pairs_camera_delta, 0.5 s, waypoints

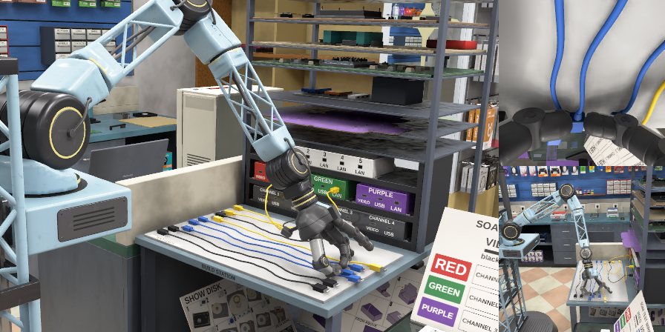R 224 250 1438, 48 88 1, 52 -30 80, 9, tips 0 -21 157, 30 114 166, 0 12 160, -30 112 167. Base. Camera 579, 3 -97 -23

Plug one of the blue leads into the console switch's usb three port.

position x=+2 y=-5 z=-2 rotation rx=+0.0 ry=-0.7 rz=-0.4 grip=-9 thumb thumb_x=+0 thumb_y=+10 thumb_z=-4 index index_x=+0 index_y=-9 index_z=+6 middle middle_x=+0 middle_y=-14 middle_z=-8 ring ring_x=+0 ring_y=-9 ring_z=+6 | base forward=+0 left=+0 turn_left=+0.0
